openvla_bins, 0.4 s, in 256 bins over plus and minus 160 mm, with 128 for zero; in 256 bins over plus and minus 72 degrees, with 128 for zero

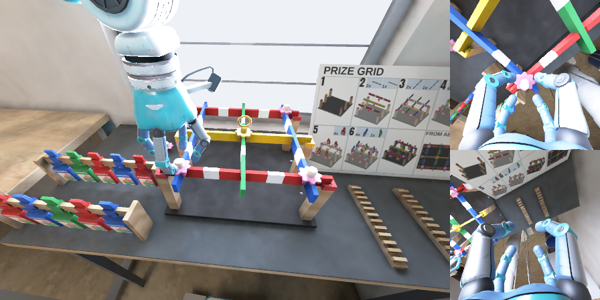R 387 -150 173, -1 74 67, 24 65 -72, 48, tips 0 -31 123, 31 0 123, 0 31 123, -31 0 123. L -84 9 285, 0 74 68, 100 5 -5, 44, tips 0 29 123, 28 0 123, 0 -29 123, -28 0 123. Base. Head 8 42. Camera 1134, 0 -74 -67

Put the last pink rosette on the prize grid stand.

128 128 128 128 128 128 98 128 128 128 128 128 128 128 128 128 128 128 128 101 87 155 128 106 108 98 128 128 128 129 128 128 128 128 128 128 128 128 128 128 128 128 128
